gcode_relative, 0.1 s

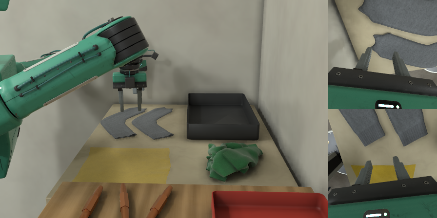R 506 124 919, 0 -1 -100, 99 -15 0, 48. L 599 480 895, 8 -4 -100, -64 -76 -2, 48. Base. Camera 304 -1159 1290, 23 93 -28, 97 -24 -1

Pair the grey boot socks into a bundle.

T1 G91 G1 X-4.0 Y9.1 Z-9.2 A-0.2 B-0.2 C-8.7 S38.2
T2 G91 G1 X-0.9 Y0.8 Z-8.3 A0.3 B0.4 C-0.2 S38.2
